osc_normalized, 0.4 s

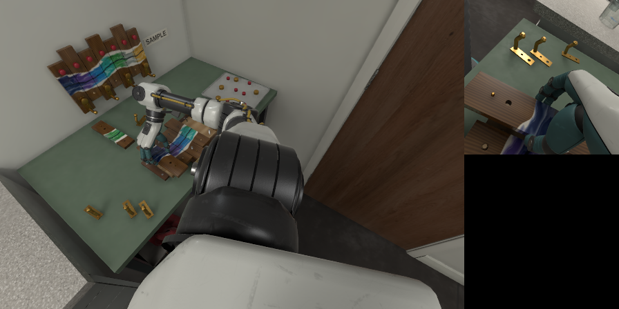R 355 -454 66, -16 10 -98, 41 91 3, 49, tips 14 12 124, 23 76 126, 6 76 125, -10 43 56, -22 42 51. Base. Head -79 54. Camera 5 -78 685, 11 -57 -81, -98 -20 0

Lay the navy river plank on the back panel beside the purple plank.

[0.004, 0.002, -0.055, 0.000, 0.000, 0.000, 0.29, 0.000, 0.000, 0.000, 0.000, 0.000, 0.000, 0.000, 0.000, 0.000, 0.000, 0.000, 0.000, 0.000, 0.000, 0.000, 0.000, 0.000, 0.000, 0.000, 0.000]
